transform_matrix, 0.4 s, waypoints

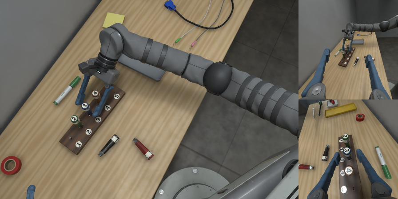R 544 224 83, -31 69 -66, 91 41 0, 58. L 289 381 260, 75 -61 -25, -66 -67 -34, 124. Camera 153 200 958, 32 -17 -93, -52 -86 -2
right matrix: -0.269 0.913 -0.307 0.544 0.604 0.408 0.685 0.224 0.751 -0.001 -0.661 0.083; gripper: 0.058
left matrix: -0.041 -0.661 0.749 0.289 -0.418 -0.670 -0.613 0.381 0.907 -0.338 -0.249 0.260; gripper: 0.124

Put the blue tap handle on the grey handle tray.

right matrix: -0.269 0.913 -0.306 0.544 0.603 0.408 0.685 0.224 0.751 0.000 -0.661 0.084; gripper: 0.020
